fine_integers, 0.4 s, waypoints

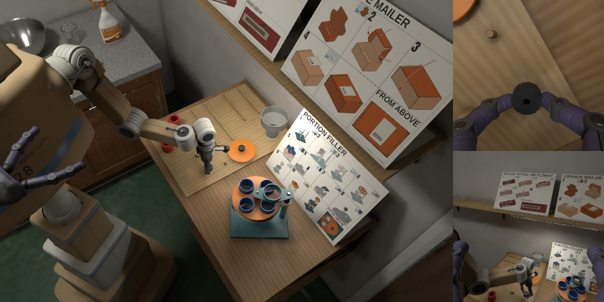R 284 -25 669, 18 98 -7, 98 -18 1, 126, tips 0 -74 146, 0 74 147. L 375 409 56, 1 0 -100, 50 -87 0, 24, tips 0 19 145, 0 -21 146. Base. Camera 799 -250 1289, -26 51 -82, 89 46 0
28398,-2548,66877,-13908,-11769,-13078,12610,0,-7438,14612,0,7363,14674,37499,40900,5638,30330,8058,99,2410,0,1935,14531,0,-2135,14593,0,0,0

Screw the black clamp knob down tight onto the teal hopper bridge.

28402,-2525,66876,-13902,-11774,-13087,12610,0,-7436,14613,0,7361,14675,37468,40802,7433,30468,8258,1624,914,0,-528,13360,0,1624,12611,-29,64,0
